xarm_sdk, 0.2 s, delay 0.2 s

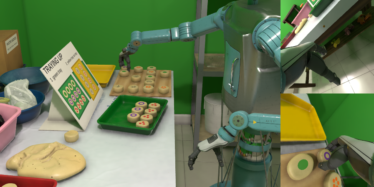R 583 -594 810, 0 0 -100, 53 -85 0, 49, tips 16 14 125, 21 78 126, 4 77 126. L 275 240 695, 0 0 -100, -100 0 0, 96, tips 15 12 123, 21 -106 124, 4 -106 125. Base. Camera 560 1309 1449, -3 -92 -39, -100 4 -1
right.set_servo_cartesian([583.4, -593.9, 810.2, 179.8, 0.1, 32.3])
right.set_gripper_position(430)
right.move_thumb(15.5, 13.7, 124.9)
right.move_index(21.0, 77.5, 126.0)
right.move_middle(3.7, 77.0, 125.8)
left.set_servo_cartesian([275.1, 240.2, 695.4, 180.0, 0.0, -90.0])
left.set_gripper_position(850)
left.move_thumb(15.2, 12.0, 123.1)
left.move_index(21.2, -105.6, 124.2)
left.move_middle(4.1, -106.2, 125.3)
base.move(0.0, 0.0, 0.0)

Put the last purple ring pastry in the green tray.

right.set_servo_cartesian([583.3, -593.9, 813.7, 179.8, 0.1, 32.3])
right.set_gripper_position(286)
right.move_thumb(15.8, 23.7, 123.7)
right.move_index(21.1, 74.4, 125.0)
right.move_middle(3.8, 74.7, 124.7)
base.move(0.2, 0.0, 0.0)
